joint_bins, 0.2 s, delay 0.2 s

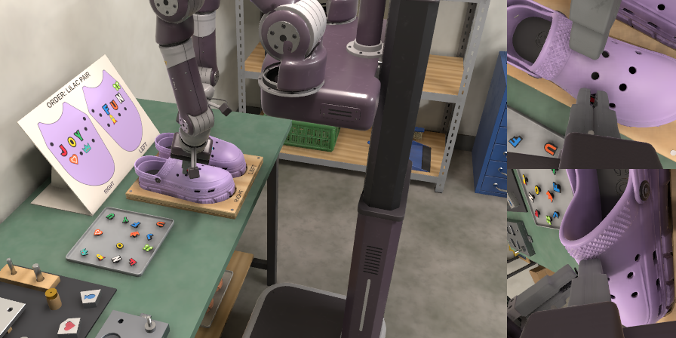R joints -14 64 41 73 -78 -45 91, 374 49 121, -1 71 -70, 3 -70 -71, 0. L joints -3 39 71 81 -31 -36 -43, 345 104 116, 32 -32 -89, -93 -29 -23, 5. Torso joints 929. Base. Camera -174 1099 903, 26 -77 -58, -95 -31 -1

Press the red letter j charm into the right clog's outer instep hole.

128 128 128 128 128 128 128 0 140 145 103 131 78 133 161 19 128 128 128 128
